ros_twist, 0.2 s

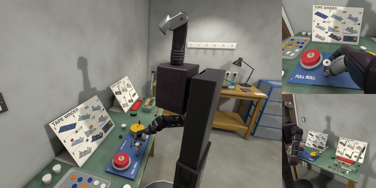R 184 129 99, -5 60 -80, 100 9 0, 6, tips 13 27 104, 13 51 105, 6 38 53, -8 35 47, -18 35 43. Base. Camera -209 622 686, 56 -74 -38, -80 -60 1

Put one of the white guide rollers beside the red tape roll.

twist: {linear: {x: 0.003, y: -0.001, z: 0.001}, angular: {x: 0.00, y: 0.00, z: 0.00}}
gripper: {position: 0.000}
thumb: {thumb_x: 0.000, thumb_y: 0.000, thumb_z: 0.000}
index: {index_x: 0.000, index_y: 0.000, index_z: 0.000}
middle: {middle_x: 0.000, middle_y: 0.000, middle_z: 0.000}
ring: {ring_x: 0.000, ring_y: 0.000, ring_z: 0.000}
little: {little_x: 0.000, little_y: 0.000, little_z: 0.000}
cmd_vel: {linear: {x: 0.000, y: 0.000}, angular: {z: 0.00}}
